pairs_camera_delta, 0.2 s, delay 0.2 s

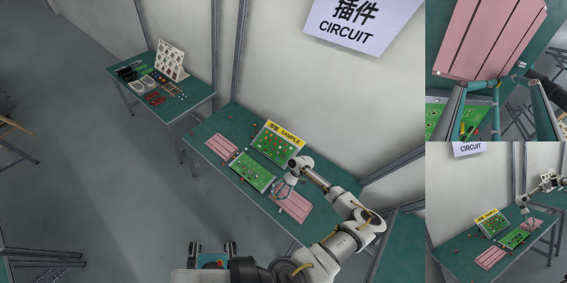R 400 343 1095, -33 78 54, -62 25 -74, 9, tips 0 -3 198, 14 8 198, -12 6 198. Base. Camera 1882, -1 -58 -81

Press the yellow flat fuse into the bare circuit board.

position x=-1 y=+3 z=+5 rotation rx=+0.0 ry=+0.5 rz=-0.1 grip=-9 thumb thumb_x=+0 thumb_y=+1 thumb_z=+0 index index_x=-16 index_y=-4 index_z=-5 middle middle_x=+14 middle_y=-2 middle_z=-4 | base forward=+0 left=+0 turn_left=+0.0
